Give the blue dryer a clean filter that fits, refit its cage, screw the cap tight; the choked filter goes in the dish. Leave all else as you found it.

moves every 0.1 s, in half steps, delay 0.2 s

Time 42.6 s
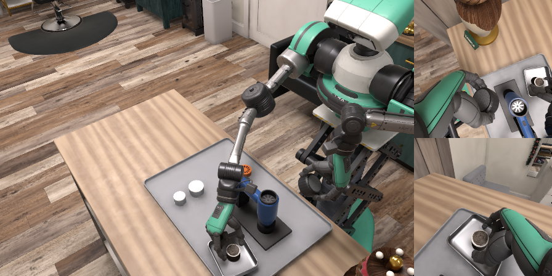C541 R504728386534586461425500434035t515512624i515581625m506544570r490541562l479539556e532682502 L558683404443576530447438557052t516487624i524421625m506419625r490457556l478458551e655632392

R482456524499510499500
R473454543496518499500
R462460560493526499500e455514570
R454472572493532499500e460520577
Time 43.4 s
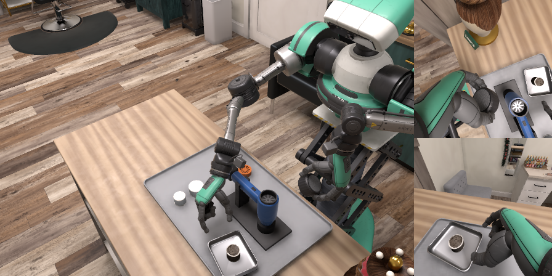C541 R493715402524583449411498455040t515509624i515585625m506544574r490540566l478539560e520684522 L558683404443576530447438557052t516487624i524421625m506419625r490457556l478458551e655632392

R448498578491534497500
R447500579493534496500
R448504578494534497500
R448506578493534499500
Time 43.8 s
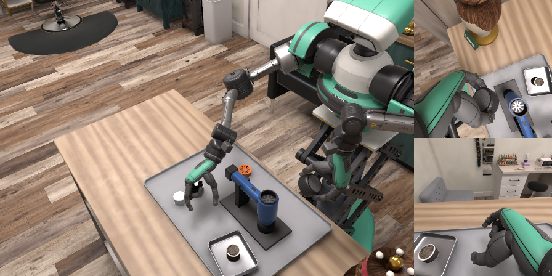C541 R481713418511579440403497478040t515509624i515585625m506544574r490540566l478539560e516686536 L558683404443576530447438557052t516487624i524421625m506419625r490457556l478458551e655632392

R448512575493534499500
R449520568493534499500
R455524556493530499500e508520527
R470526538496522499500
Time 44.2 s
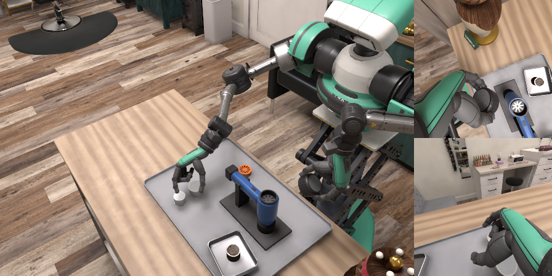C541 R470715434497576435400498502040t515509624i515585625m506544574r490540566l478539560e516688548 L558683404443576530447438557052t516487624i524421625m506419625r490457556l478458551e655632392

R482520522499514499500
hold
R499502501
hold
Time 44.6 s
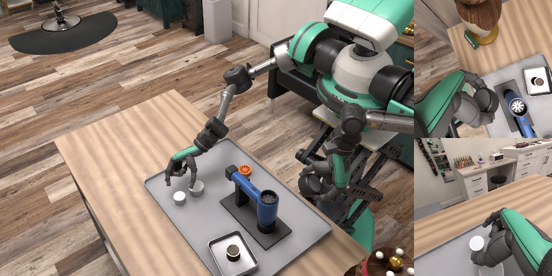C541 R463719442487574434402500519040t515509624i515585625m506544574r490540566l478539560e517691552 L558683404443577530447438557052t516487624i524421625m506419625r490457556l478458551e655632392

R500500500
R500500500t500501500i500499500
R500504497t501507500i501493500m500500499r500500499
R501510493t500503500i500497500m500499500r499500500
R501520487t500508500i500493500m500500499r500500499l501501499
R501526484t500499500i500499500
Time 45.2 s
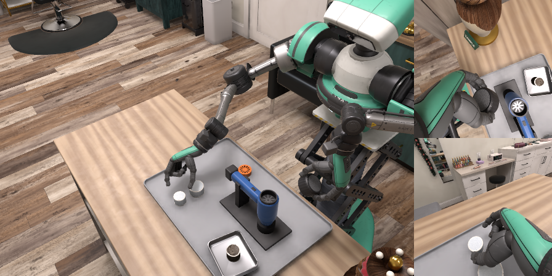C541 R462720442487574434402500520038t515510624i515583625m506544574r490540566l478539560e517692552 L558683404443576530447438557052t516487624i524421625m506419625r490457556l478458551e655632392

R501530484t500501500i500497500m500500501r500500501l501500500
R500530489i500501500m500500501r500500501l500500501e504502487
R500522492e500496492
R498512496t500503500i500496500e497494494
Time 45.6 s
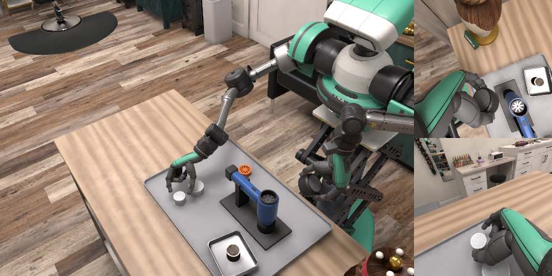C541 R462725440487574434402500520032t515514624i515578625m506544573r490540565l479539559e518693549 L558683404443576530447438557052t516487624i524421625m506419625r490457556l478458551e655632392

R500506497t500508500i500490500
R500502500500498500500t500512500i500488500
Rt500511500i500490500
Rt500503500i500496499
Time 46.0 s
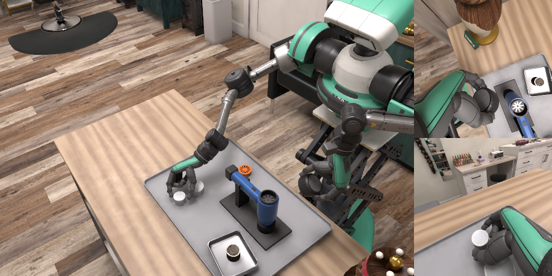C541 R462729438487574434402500520027t515517624i515574625m506544574r490540566l479539560e518693547 L558683404443577530447438557052t516487624i524421625m506419625r490457556l478458551e655632392

Rt501510498i502488497m500500497r500500497l500500498
Rt501517495i503481494
R500498500t502519495i503481494m500500497r500500497l501500497
R501488499500498500500t501522495i502479494m500500497r500500497
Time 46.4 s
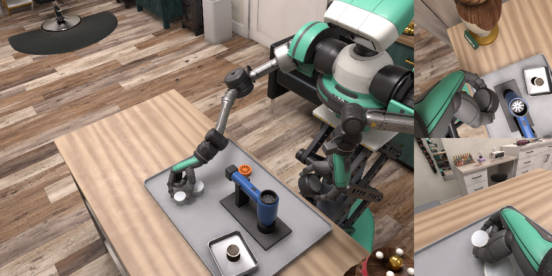C541 R462729438487574434402500519023t515520625i515571626m506544574r490540566l479539559e518693548 L558683404443576530447438557052t516487624i524421625m506419625r490457556l478458551e655632392

R510472496500496500500i502480495m500500497r500500497l501501497
R524450490500490500500m500500497r500500497
R542432482500484500500m500500497r500500497l500500498
R556424476500480500500i503479494m500500497r500501497l500500498
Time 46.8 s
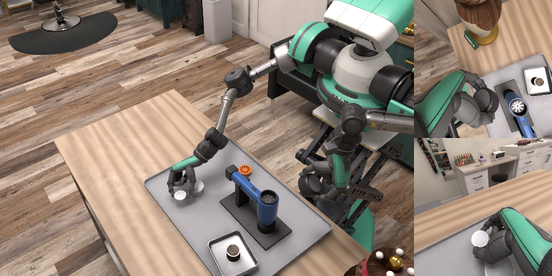C541 R463726438488574434402500517022t515520624i515570625m507544569r490540562l479540556e517692548 L558683404443576530447438557052t516487624i524421625m506419625r490457556l478458551e655632392

R569428471500478500500
R574430468500476500500m500500497r500501498l500501498
R578434467499476499500
R578436467499476499500
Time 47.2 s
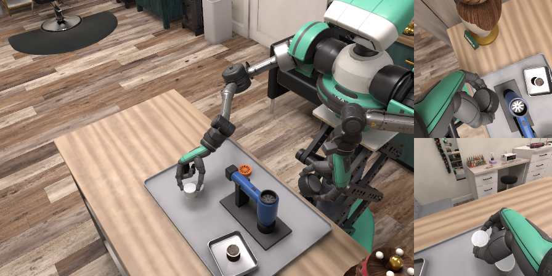C541 R474712433496574433400500505021t515521624i515570625m507544566r490541558l479540553e515688549 L558683404443576530447438557052t516487624i524421625m506419625r490457556l478458551e655632392

R581440467500476500500m500501498r499501499l500501499
R583440465500476500500 Lt502478496m499511498
R584442464500476500500
R584446464500478500500t501521495r500501499
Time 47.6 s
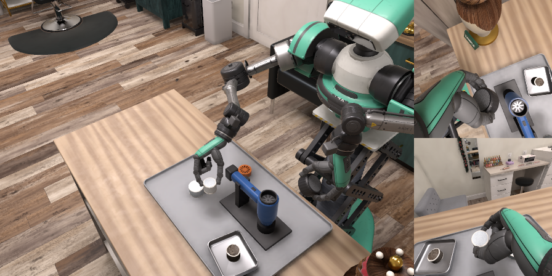C541 R491699427508574433401500488022t515521624i514570625m507544563r490541557l478541552e514684546 L558683404443576530447438557052t516487624i524421625m506419625r490457556l478458551e655632392

R587450464501478499500
R588454462501476499500
R588464462500476500500
R585482462499478499500
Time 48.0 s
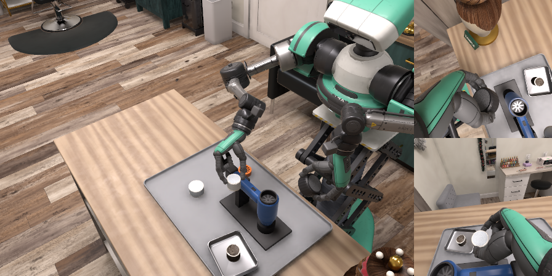C541 R509688419519574435404500472022t515520624i514570625m507545562r490542556l478542551e513680538 L558683404443577530447438557052t517487624i524421625m506419626r490457556l478458551e655632392

R574498468499480499500 Lt500479496
R550510479500484500500
R528516488500490500500
R511520497
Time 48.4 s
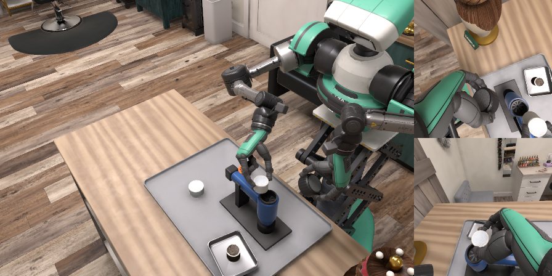C541 R527684412529574439410500457022t515520624i514570625m507545562r490543556l478542551e515679530 L558683404443576530447438557052t517487624i524421625m506419626r490457556l478458551e655632392

R504518498
hold
hold
Lt499479497
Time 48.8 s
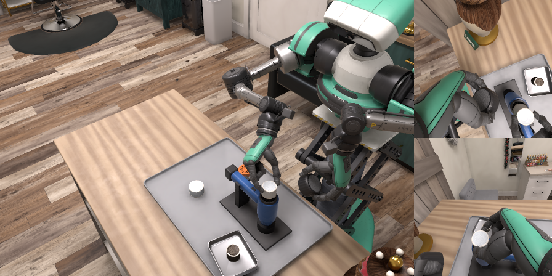C541 R530687410532574440412500453022t515520624i514570625m507545562r490543556l478542551e516680529 L558683404443577530447438557052t516487624i524421625m506419626r490457556l478458551e655632392

hold
hold
R499500501
R499502501
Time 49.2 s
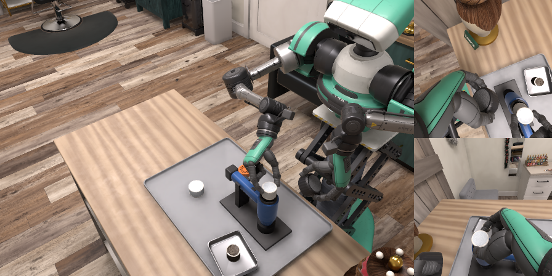C541 R530688410532574440412500453022t515521624i514570625m507545562r490543556l478542551e516680529 L558683404443576530447438557052t515487624i524421625m506419626r490457556l478458551e655632392

R501506501
R501512501
R501518501
R499520501
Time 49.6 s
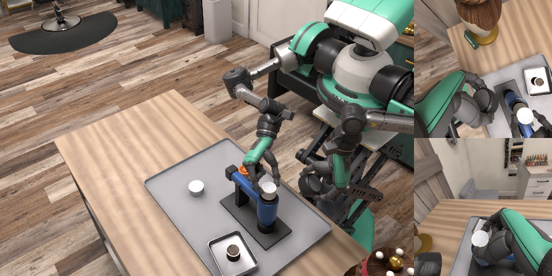C541 R530688410532574440412500453022t515521624i514570625m507545562r490543556l478542551e516681529 L558683404443576530447438557052t515487624i524421625m506419626r490457556l478458551e655632392

R499520501
R500522500
R500520500 Lt502478497
R500516500
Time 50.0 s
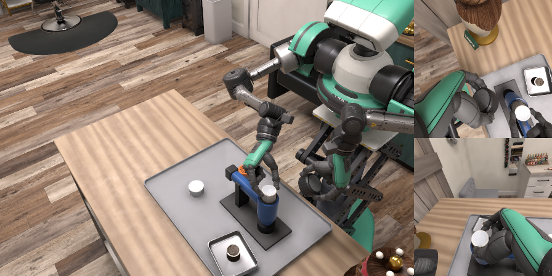C541 R530692410532574440412500453022t515521624i515570625m507545562r490543556l478542551e516682530 L558683404443576530447438557052t515487624i524421625m506419626r490457556l478458551e655632392

R499512501
hold
R501506501
Rt499521495
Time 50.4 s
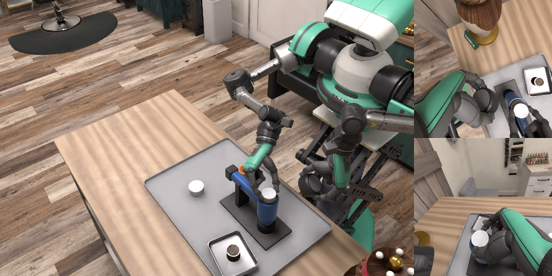C541 R530694410532573440412500453022t515520624i515570625m507545562r490543556l478542551e516683531 L558683404443576530447438557052t515487624i524421625m506419626r490457556l478458551e655632392

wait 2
R500506500500498500500t499514497i502486497
Rt500503500i501497500
Rt500499500i500501500
R500504500
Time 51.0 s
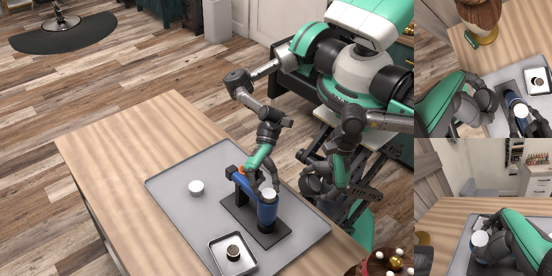C541 R530694410532573440412499453022t515520624i515570625m507545562r490543556l478542551e516684531 L558683404443576530447438557052t515487624i524421625m506419626r490457556l478458551e655632392

R500496503t500499500
R499484507t500499500i500501500
R500468517t500494500i500506500m500500502r500499501l500499501
R505456530t499498500i500504500m500499504r500498502
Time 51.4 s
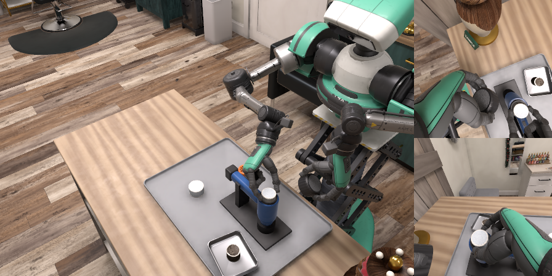C541 R530694411532574440412500453025t516518625i515573625m507545562r490543556l478542551e516684531 L558683404443576530447438557052t515487624i524421625m506419626r490457556l478458551e655632392

R511458552t499494500i500508500m500499506r500498506l501497503
R515472572503498500500t499491500i500510500m500500506l501499505
R511496587503496500500t500490500i500510500m500500506l501499505e492506575
R504518598503496500500m500500505r500500502
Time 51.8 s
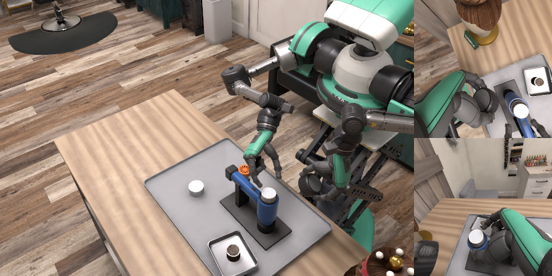C541 R532687419532574440412500453033t515513625i515580626m507544567r490540560l478539553e514681535 L558683404443576530447438557052t515487624i524421625m506419626r490457556l478458551e655632392

R497536599501496501500t500497500i500503500m500500504r500500502l500499502
R490546595501496501500r500500502l500500502
R484552592503494500500r500500502
R481556590r500500502
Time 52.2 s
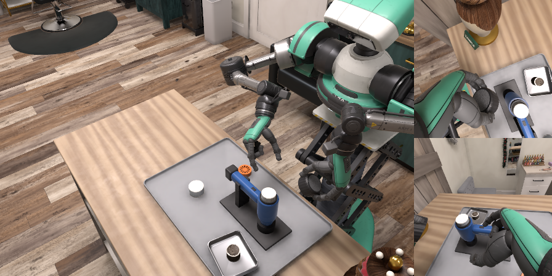C541 R532691438532575442413499451046t515505625i515588626m507544573r490540563l479539558e513682554 L558683404443576531447438557052t515487624i524421625m506419626r490457556l478458551e655632392

R480558585503496500500
R477562583501496501500r500500501
R472566579501496501500
R466568573503496500500
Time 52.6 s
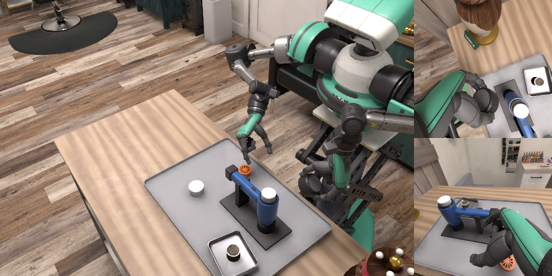C541 R528703456534575444415500448046t515505625i515588626m507544574r490540565l478539559e518680577 L558683404443576531447438557052t515487624i524421625m506419626r490457556l478458551e655632392

R462570560503496500500
R459568546500496500500
R464554529500496500500
R475534515
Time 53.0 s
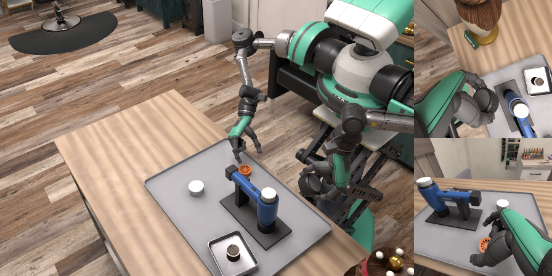C541 R521717470535576446416500446046t515505625i515588626m507544574r490540566l478539559e526673594 L558683405443576530447438557052t515487624i524421625m506419626r490457556l478458551e655632392

R487516505
hold
hold
hold
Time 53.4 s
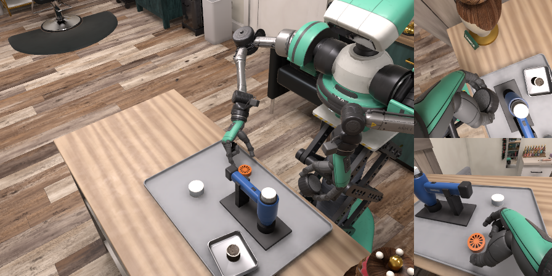C541 R516724473536576446417500445046t515505625i515588626m507544574r490540566l478539559e528672596 L558683404443576530447438557052t515487624i524421625m506419626r490457556l478458551e655632392

R501504499t500503500i500496500
R501510496
R504520493t500503500
R505526489t500503500i500497500
R507532487t500503500
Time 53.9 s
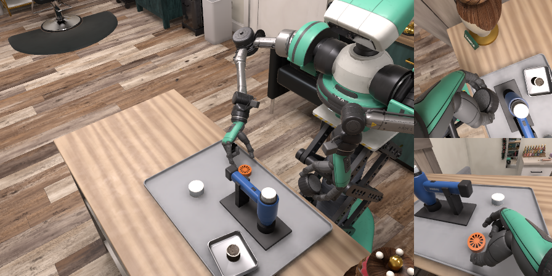C541 R517725472536576446417500445042t515507625i515585626m507544574r490540566l478539559e528673596 L558683404443576530447438557052t515487624i524421625m506419626r490457556l478458551e655632392

R507530487t500503500
R505524491t500501500i500498500
R503514494t501507499i501492499m500500498r500500498l501500499
R501506499t500503500i500496500m500499500r500500501l500500501
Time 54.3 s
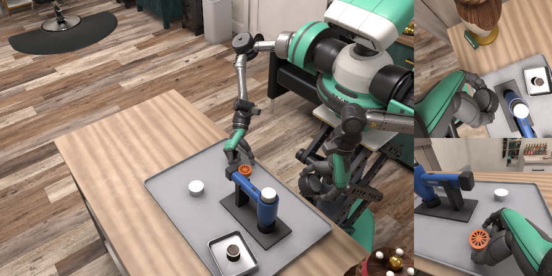C541 R518731470536576446417500445038t515510625i515583626m507544574r490540566l478539559e527678593 L558683404443577530447438557052t515487624i524421625m506419626r490457556l478458551e655632392

R501502499501498501500t500507500i500493500r500500501
Rt500510500i500490500r500500501l500500501
Rt500511500i500488500m500500501
Rt500503499i500495499
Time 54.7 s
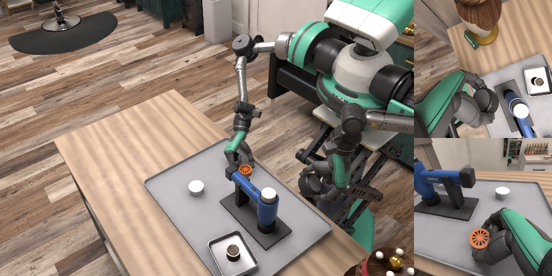C541 R518733469536577447417500444029t515515625i515576626m507543574r490540566l478539560e527679592 L558683404443576530447438557052t515487624i524421625m506419626r490457556l478458551e655632392

Rt501511498i502488497m500500498r500500497l500500498
R500498500t502519496i503481495m500500497l501500497
R500488500t502521496m500500497r500500497
R500472497t502522495i502480495m500500497r500500497l501501497
R501444493500502500500m500500497r500500497 Li498511498m501511498
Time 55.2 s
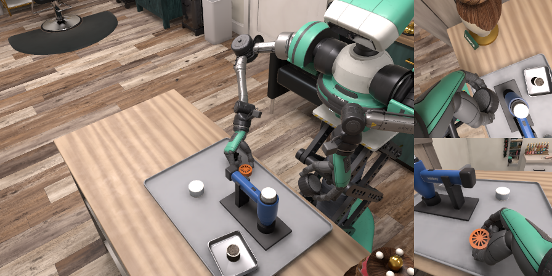C541 R518733469536577447417500444027t515516624i515573625m507543572r490540564l479539558e527679592 L558683404443576530447438557052t515487624i524421625m506419626r490457556l478458551e655632392

R504418484m500500497r500500497l500500498
R506402470500504500500t501521496m500500497r500500497l500500498
R510398457500504500500
R513402443499504499500m500500497r500501497l500501498e466504443
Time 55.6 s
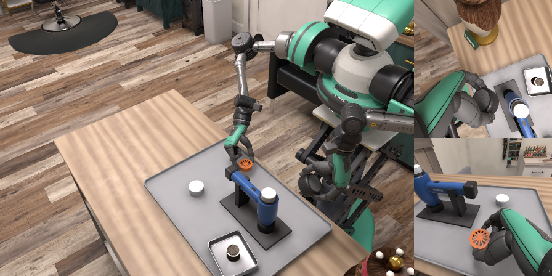C541 R518722468535577446417500445026t515517624i515574625m507543569r490540561l479540555e526677592 L558683404443576530447438557052t515487624i523421625m506419626r490457556l478458551e655632392

R514410430500504500500
R516420419500504500500m500500497l500501498
R519430410500504500500
R520440403500504500500m500501498r500501499
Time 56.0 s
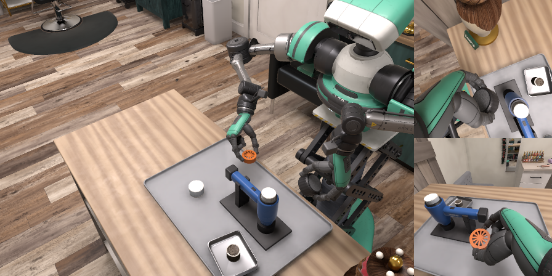C541 R521702457534577445415500447027t515517624i515573625m507543565r490541558l479541553e519677581 L558683405443577530447438557052t515487624i523421625m506419626r490457556l478458551e655632392

R522450399500504500500
R521460396499504501500
R523470395499506501500m500501500r499502499l500501499
R523486398499506501500
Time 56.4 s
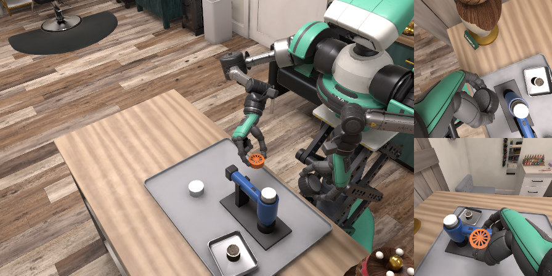C541 R525689437533577445414500449027t515517624i515573625m507544563r490541556l478541551e513680556 L558683404443577530447438557052t515487624i523421625m506419626r490457556l478458551e655632392

R522502405
R515512429499504501500
R507514457
R502510483
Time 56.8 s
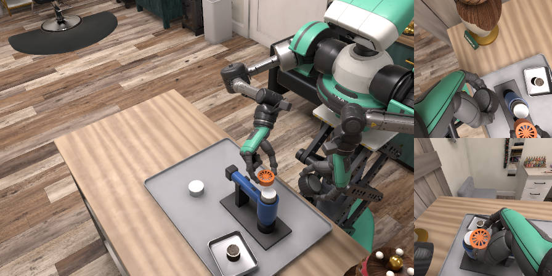C541 R529686416531577444412500452027t515517624i515573625m507545563r490543556l478542551e514679533 L558683404443577530447438557052t515487624i523421625m506419626r490457556l478458551e655632392

hold
hold
hold
hold
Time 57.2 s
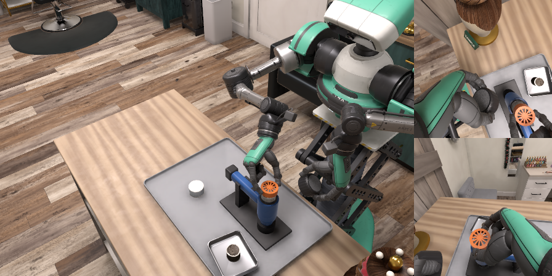C541 R530688410530577443412500453027t515517624i515573625m507545563r490543556l478542551e516679528 L558683404443577530447438557052t515487624i523421625m506419626r490457556l478458551e655632392

R500502500
R499506501
R499510501
R500516500
R500520500
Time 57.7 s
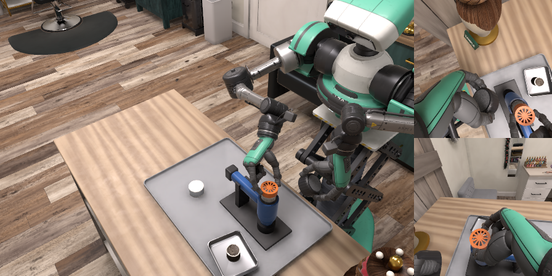C541 R530689410530577443412499453027t515517624i515573625m507545563r490543556l478542551e516679528 L558683404443576530447438557052t515487624i523421625m506419626r490457556l478458551e655632392

R500522500
R501524501501500499500
R501522499
R499508499
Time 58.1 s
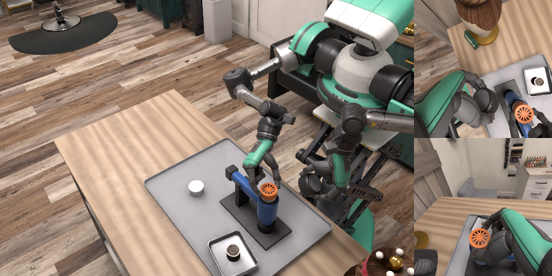C541 R530691410530576442412499453027t518517624i515573625m507545563r490543556l478542551e516681529 L558683405443576530447438557052t515487624i523421625m506419626r490457556l478458551e655632392

hold
hold
hold
hold
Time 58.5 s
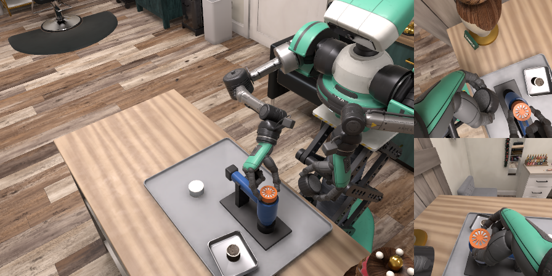C541 R530694410530576443412500453027t516517624i515573625m507545563r490543556l478542551e516682529 L558683404443576530447438557052t515487624i523421625m506419626r490457556l478458551e655632392

Rt500516498i502484497
R500502500500498500500t500506499i501495499
Rt500499500i500501500
R500500500t500499500
R500492503t500499500i499502500 L494494500498500496500
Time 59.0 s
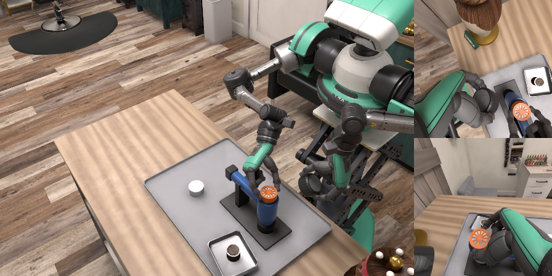C541 R530694410530576443412500453028t515516624i515573625m507545563r490543556l478542551e516682529 L558683404443576530447438557052t515487624i523421625m506419626r490457556l478458551e655632392

R497482506500502500500t500498500i500502500 L487490502496498490500
R490468516t500495500i500507500m500500502r500499501l500499501 L472486506492498482500
R481458529499498499500t500498500i500504500m500499504r500499502 L459484508488496475500
R466460550499494499500t500498500i500504500m500499507r500498506l501498505 L448486511485496469500
